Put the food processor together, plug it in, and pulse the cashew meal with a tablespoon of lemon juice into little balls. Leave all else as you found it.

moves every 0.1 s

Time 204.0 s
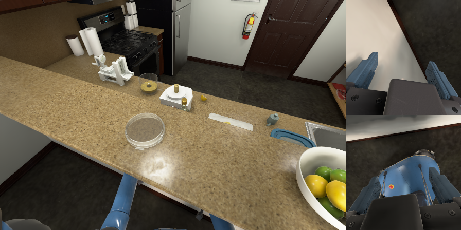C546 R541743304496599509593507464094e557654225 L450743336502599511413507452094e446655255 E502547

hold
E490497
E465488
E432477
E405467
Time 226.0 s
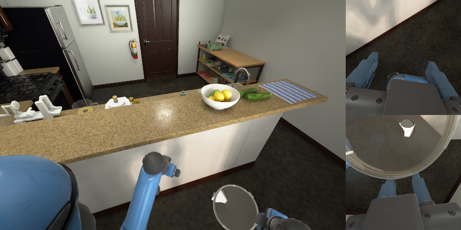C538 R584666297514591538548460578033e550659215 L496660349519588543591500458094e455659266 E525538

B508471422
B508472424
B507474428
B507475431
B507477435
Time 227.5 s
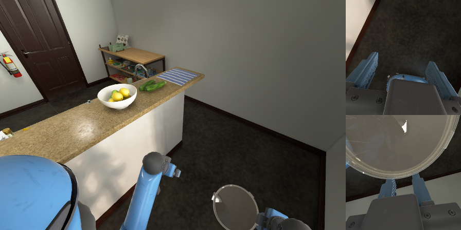C538 R584666297514591538548460578033e552659214 L495660349519588543591500458094e458659268 E525538

B502500500
B503499500
B504499501
B505499501
B507498500
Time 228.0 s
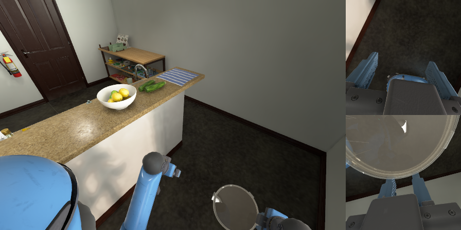C538 R584666297514591538548460578033e552659214 L495660349519588543591500458094e457659268 E525538

B508498500
B509498501
B510497501
B511497500
B512497500
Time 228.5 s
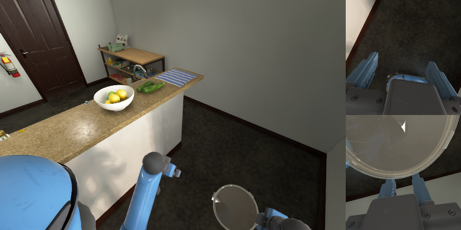C538 R584666297514591538548460578033e552659213 L496660349519588543591500458094e458659267 E525538

B513496501
B514496501
B515496501
B517496501
B518495501
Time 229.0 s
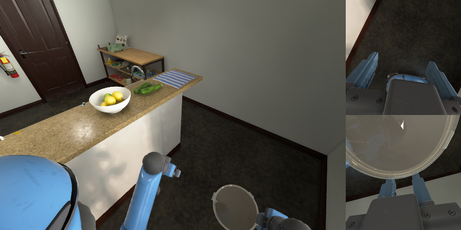C538 R584666297514591538548460578033e552659213 L496660349519588543591500458094e458659267 E525538

B519495501
B519495501
B520495501
B522494501
B523493501
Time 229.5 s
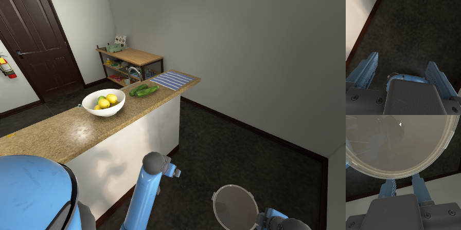C538 R584666298514591538548460578033e551659213 L496660349520588543591500458094e457659267 E525538

B524493501
B525494502
B526494502
B526493501
B527492501
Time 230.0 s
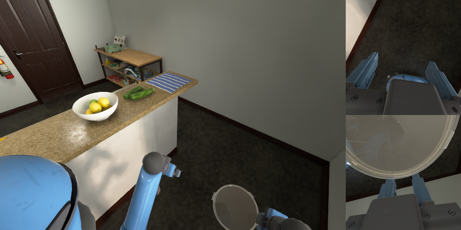C538 R584666297514591538548460578033e551659213 L496660349519588543591500458094e457659267 E525538

B528492502
B529492502
B530492501
B531492501
B532492502
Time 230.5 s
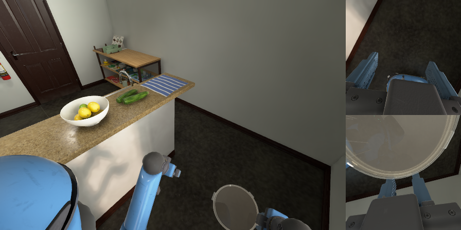C538 R584666297514591538548460578033e551659213 L495660349519588543591500458094e457659267 E525538

B533491502
B534491502
B534491502
B534491502
B535490502
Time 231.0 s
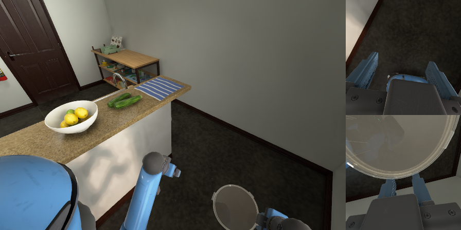C538 R584666297514591538548460578033e551659212 L495660349519588543591500458094e457659266 E525538

B536490502
B537490502
B537491502
B538490502
B539490502
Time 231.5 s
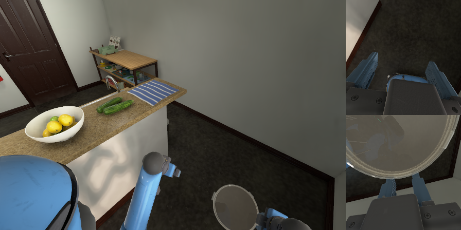C538 R584666297514591538548460578033e551659212 L496660349519588543591500458094e457659266 E525538

B539490502
B539489502
B540489502
B541489502
B541489502
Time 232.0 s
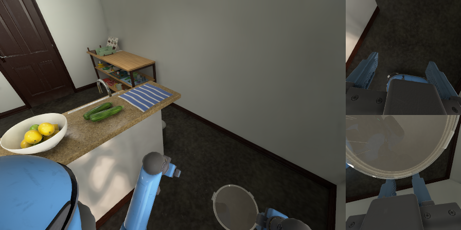C538 R584666297514591538548460578033e550659212 L496660349519588543591500458094e456659266 E525538

B541489503
B541489503
B542489502
B542489502
B542489502
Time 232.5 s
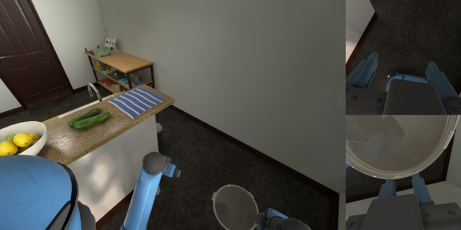C538 R584666297514591538548460578033e551659212 L496660349519588543591500458094e457659266 E525538

B542489502
B543489503
B544488503
B543488502
B543488502
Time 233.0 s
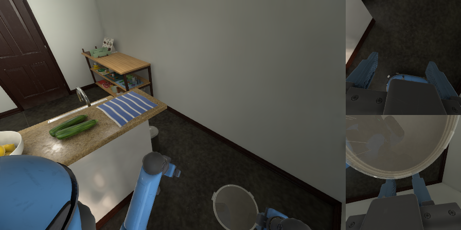C538 R584666297514591538548460578033e550659212 L495660349519588543591500458094e456659266 E525538

B543489502
B544489502
B543488503
B543488503
B543489502
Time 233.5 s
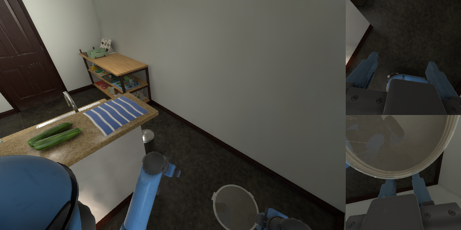C538 R584666297514591538548460578033e550659212 L496660349519588543591500458094e456659266 E525538

B544489502
B543488502
B543488502
B543489503
B543489503
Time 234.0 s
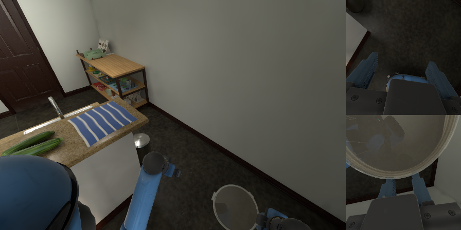C538 R584666297514591538548460578033e550659212 L495660349519588543591500458094e456659266 E525538

B542488502
B542489502
B542489502
B541489502
B541489503
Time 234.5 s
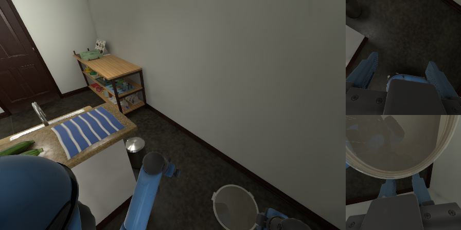C538 R584666297514591538548460578033e552659214 L496660349519588543591500458094e458659268 E525538

B541489503
B540489502
B540489502
B540490502
B539490502
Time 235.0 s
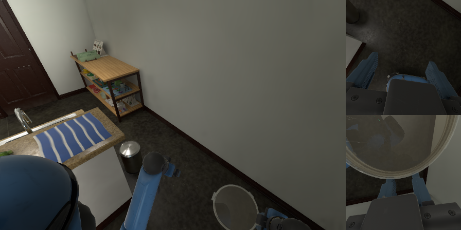C538 R584666297514591538548460578033e550659212 L495660349519588543591500458094e456659266 E525538

B538490502
B537490502
B537490502
B537490502
B536490502
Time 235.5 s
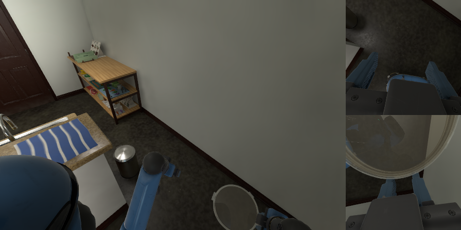C538 R584666297514591538548460578033e551659212 L496660349519588543591500458094e457659267 E525538

B535491502
B535491502
B534491502
B533491502
B532491502
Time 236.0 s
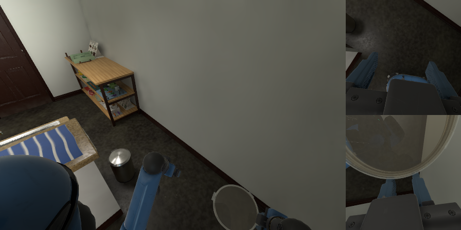C538 R584666297514591538548460578033e551659212 L496660349519588543591500458094e457659266 E525538

B532491501
B531492501
B530492502
B529492502
B528492501
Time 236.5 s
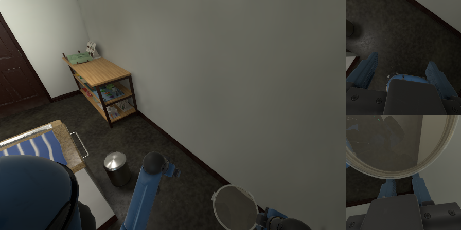C538 R584666297514591538548460578033e551659212 L496660349519588543591500458094e457659266 E525538

B527493501
B526493502
B526493502
B525494501
B524494501
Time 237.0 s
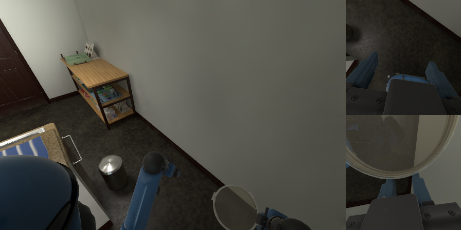C538 R584666297514591538548460578033e551659213 L495660349519588543591500458094e457659267 E525538

B522494501
B521494501
B520495501
B520495501
B519495501
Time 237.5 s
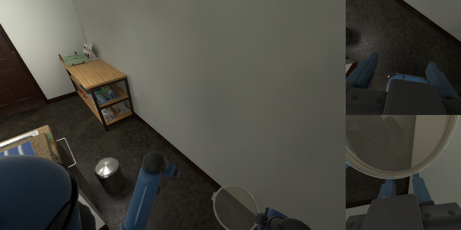C538 R584666297514591538548460578033e551659213 L496660349519588543591500458094e457659267 E525538

B517495501
B516495501
B516496501
B514496501
B513497501
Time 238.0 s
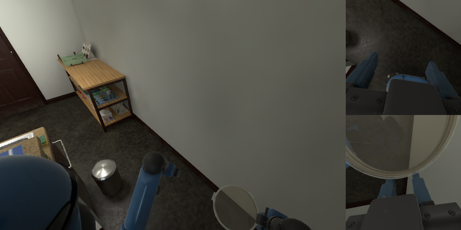C538 R584667297514591538548460578033e551659213 L495660349519588543591500458094e457659267 E525538

B512497501
B511497501
B509497500
B508498500
B508498500
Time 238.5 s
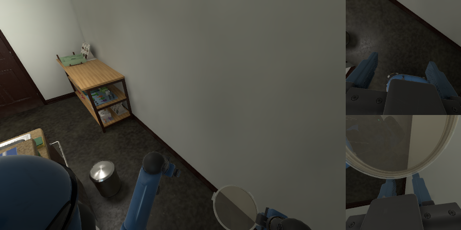C538 R584667297514591538548460578033e552659213 L495660349519588543591500458094e457659267 E525538

B507498501
B505499501
B503499500
B503499500
hold
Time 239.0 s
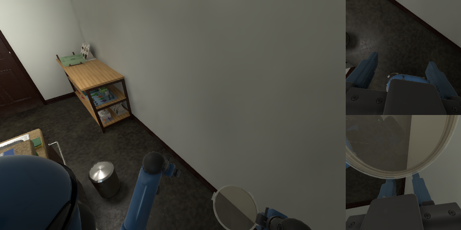C538 R584666297514591538548460578033e552659214 L496660349519588543591500458094e458659268 E525538

hold
hold
hold
hold
B502500502
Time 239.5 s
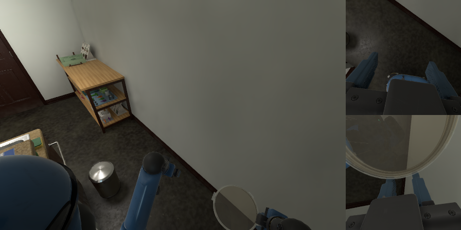C538 R584666297514591538548460578033e552659214 L496660349519588543591500458094e458659268 E525538

B505499504
B507498505
B508498506
B510498508
B512497510
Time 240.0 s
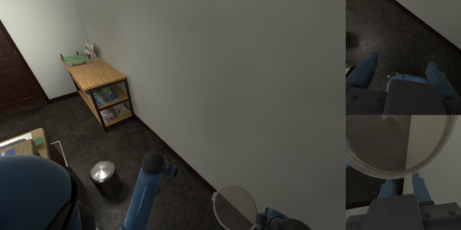C538 R584666297514591538548460578033e551659213 L495660349519588543591500458094e458659268 E525538

B514497511
B516497512
B518496514
B520495516
B522495517
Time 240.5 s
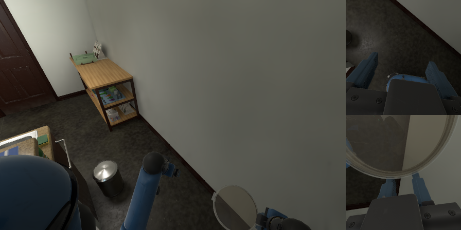C538 R584666297514591538548460578033e551659213 L496660349520588543591500458094e458659267 E525538

B523495518
B524495519
B526495521
B528494522
B530494523
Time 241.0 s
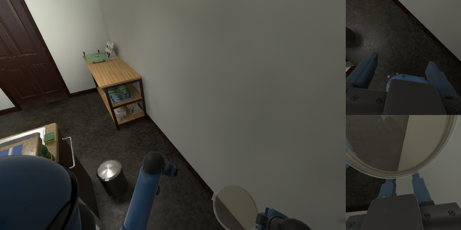C538 R584666297514591538548460578033e551659212 L496660349520588543591500458094e458659267 E525538

B531494524
B532493526
B534493527
B535493527
B536493528
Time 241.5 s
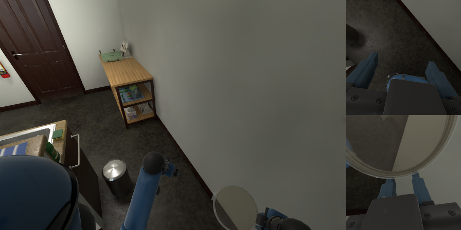C538 R584666297514591538548460578033e551659212 L495660349519588543591500458094e457659267 E525538

B537492529
B538492530
B539492531
B539492531
B540492531
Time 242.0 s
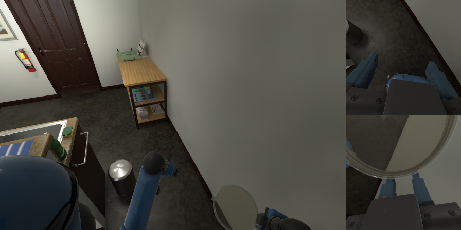C538 R584666297514591538548460578033e550659212 L495660349519588543591500458094e457659267 E525538

B541492532
B542492533
B542492533
B542491533
B542491533
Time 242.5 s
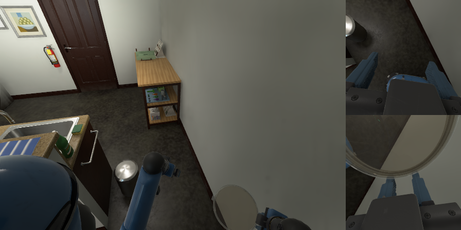C538 R584666297514591538548460578033e550659211 L496660349519588543591500458094e457659266 E525538

B543492533
B543492533
B542491534
B542491534
B543492533
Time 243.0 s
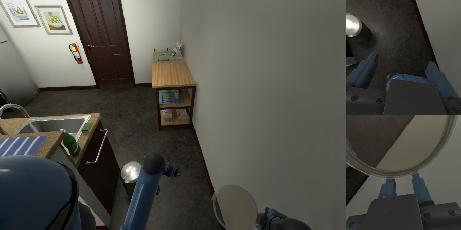C538 R584666297514591538548460578033e552659214 L496660349519588543591500458094e458659268 E525538

B542492532
B541492533
B541491533
B540492532
B540492531
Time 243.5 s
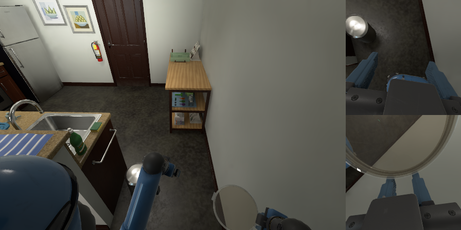C538 R584666297514591538548460578033e552659214 L495660349519588543591500458094e458659268 E525538

B539492530
B538492530
B537493529
B536493528
B535493527
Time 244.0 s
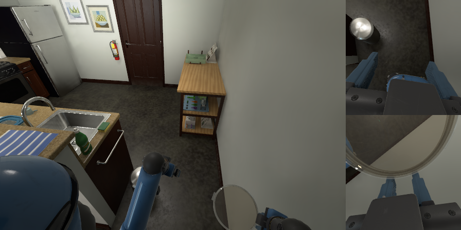C538 R584667297514591538548460578033e551659212 L495660349519588543591500458094e457659267 E525538

B533493526
B532493526
B531493525
B530494523
B528494522
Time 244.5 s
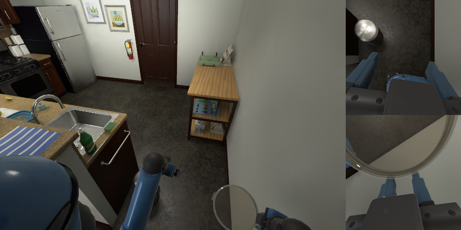C538 R584667297514591538549460578033e551659212 L495660349519588543591500458094e457659267 E525538

B526494521
B525495519
B523496518
B521495517
B520495516
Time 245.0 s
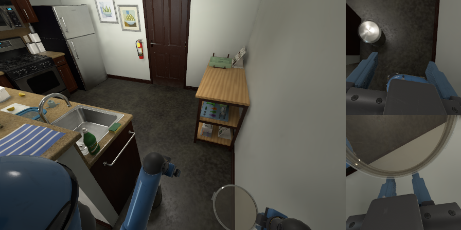C538 R584666297514591538548460578033e551659212 L496660349519588543591500458094e458659267 E525538

B518496514
B516497513
B514497511
B512497509
B510498508
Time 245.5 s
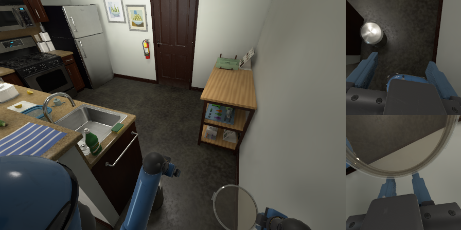C538 R584667297514591538548460578033e552659213 L495660349519588543591500458094e458659267 E525538

B509498507
B507498505
B504499503
B502500502
hold
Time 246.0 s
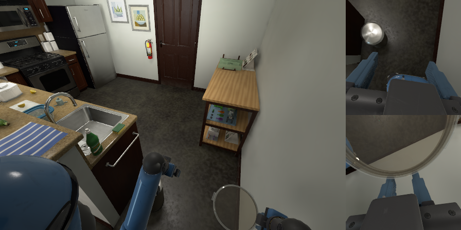C538 R584667297514591538549460578033e552659214 L495660349519588543591500458094e458659268 E525538

B502500500
B503500500
B505500501
B507500501
B510500501
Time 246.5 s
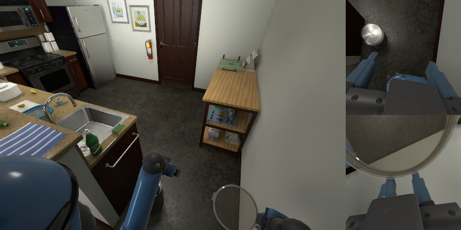C538 R584666297514591538548460578033e552659214 L496660349519588543591500458094e458659268 E525538

B512500501
B513500502
B515500502
B517500502
B518500502
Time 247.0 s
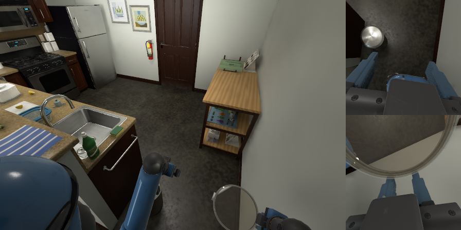C538 R584666297514591538548460578033e552659213 L496660349519588543591500458094e458659267 E525538

B520500502
B522500503
B524500503
B525500503
B527500503
